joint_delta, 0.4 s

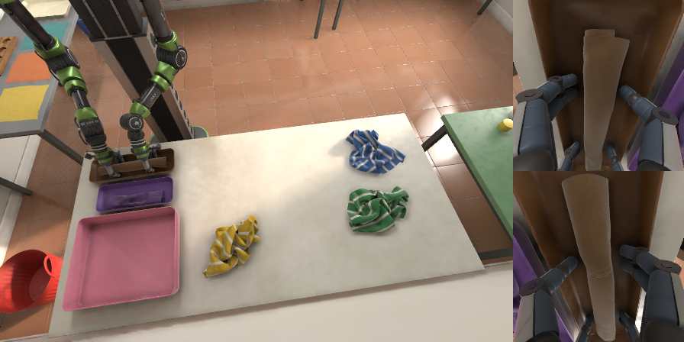R joints -21 -15 96 -19 -45 -150, 409 -123 23, 0 0 -100, -100 1 0, 61, tips 0 -40 145, 12 38 146, -12 38 146. L joints -35 -9 91 -28 -51 -133, 407 38 21, 0 0 -100, 100 -1 0, 60, tips 0 39 145, 12 -38 146, -12 -38 147. Torso joints 765. Base. Camera 1037 472 1057, -44 5 -90, 15 99 -1

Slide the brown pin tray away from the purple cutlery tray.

R488480516489500519501t500500500i500502501m500500500 L484482515491495519501t500500500i500500500m500498500 B500500500
